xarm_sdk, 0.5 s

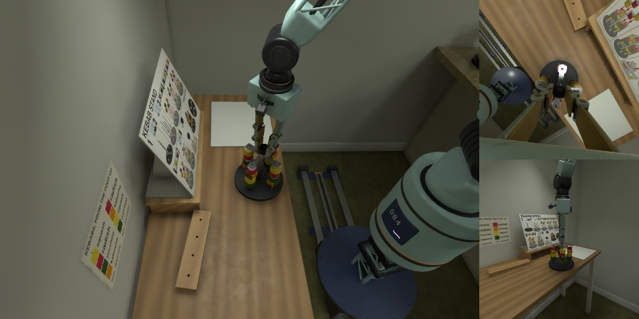R 547 -285 201, 0 0 -100, 59 -81 0, 31. Base. Camera 821 286 874, -20 -61 -77, -96 26 5
arm.set_servo_cartesian([546.7, -285.1, 201.3, 179.7, 0.0, 36.2])
arm.set_gripper_position(151)
base.move(0.0, 0.0, 0.0)

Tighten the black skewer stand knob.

arm.set_servo_cartesian([546.7, -285.1, 201.3, 179.8, 0.0, -10.2])
arm.set_gripper_position(1)
base.move(0.1, 0.1, 0.0)
